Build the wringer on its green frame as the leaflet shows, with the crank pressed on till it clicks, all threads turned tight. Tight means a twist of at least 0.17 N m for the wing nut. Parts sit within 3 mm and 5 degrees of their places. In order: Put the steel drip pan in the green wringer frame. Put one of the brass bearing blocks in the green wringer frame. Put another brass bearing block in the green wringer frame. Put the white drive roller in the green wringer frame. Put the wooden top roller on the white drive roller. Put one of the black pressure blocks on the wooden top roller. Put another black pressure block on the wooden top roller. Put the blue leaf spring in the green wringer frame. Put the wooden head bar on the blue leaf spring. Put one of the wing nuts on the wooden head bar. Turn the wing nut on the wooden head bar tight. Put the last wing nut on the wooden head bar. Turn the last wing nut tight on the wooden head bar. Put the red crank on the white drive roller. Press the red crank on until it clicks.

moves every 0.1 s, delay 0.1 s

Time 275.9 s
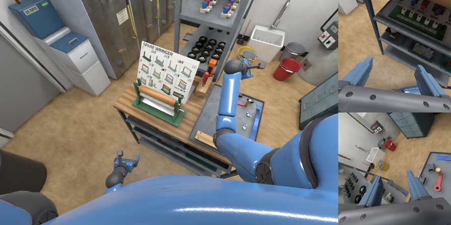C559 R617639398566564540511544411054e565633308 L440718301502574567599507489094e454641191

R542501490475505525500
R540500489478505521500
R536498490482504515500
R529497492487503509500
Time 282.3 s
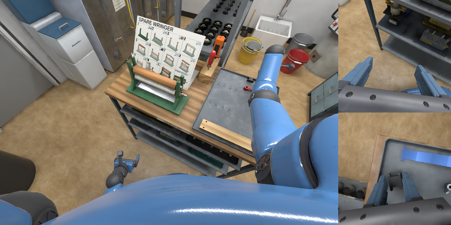C559 R644662392534594496490500401035e587607323 L440718301502574567599507489094e454641191

R500500500
hold
hold
R500499500500500500465
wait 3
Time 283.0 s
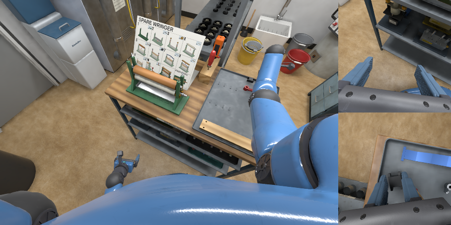C559 R644662392534594496490500401027e587607323 L440718301502574567599507489094e454641191

R500500500
hold
R500494500
R500483500
R497470500
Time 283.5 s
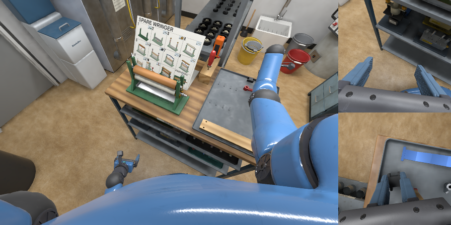C559 R644660392534594496490500401026e587607323 L440718301502574567599507489094e454641191

R493460499500499500500
R482459498501497499500
R467466497503494498500
R456474496504491497500
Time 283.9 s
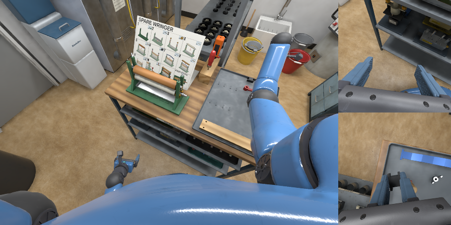C559 R638643392535594500493502400026e582612322 L440718301502574567599507489094e454641191

R451479496506488496500
R450482498508487496500
R451483498509486495500
R452484499510486494500
